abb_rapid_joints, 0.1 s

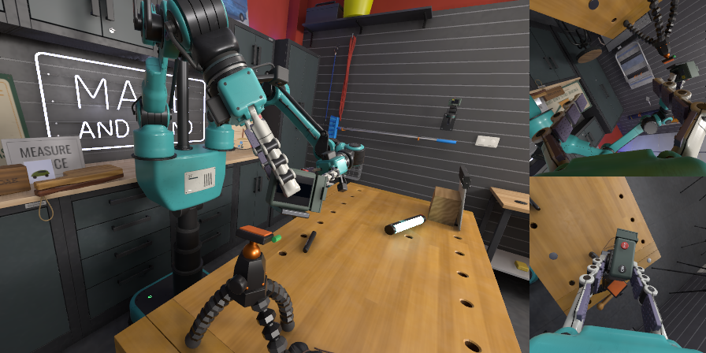R joints 24 45 103 26 69 99, 772 -390 343, 49 24 -84, 72 -65 24, 42. L joints -3 70 125 74 104 70, 659 -89 250, -29 -92 -27, 90 -35 26, 116. Torso joints 341. Camera 950 -692 450, -55 79 -28, 80 59 8
T_ROB_R: MoveAbsJ [24.0,45.1,103.5,26.5,69.2,99.2], vmax, fine, tool0;
T_ROB_R: g_MoveTo 42.1;
T_ROB_L: MoveAbsJ [-2.6,69.5,125.5,73.9,104.0,70.0], vmax, fine, tool0;
T_ROB_L: g_MoveTo 115.7;
Set_torso [341.4];

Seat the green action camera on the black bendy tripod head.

T_ROB_R: MoveAbsJ [26.0,44.4,103.8,27.0,69.8,97.1], vmax, fine, tool0;
T_ROB_R: g_MoveTo 32.1;
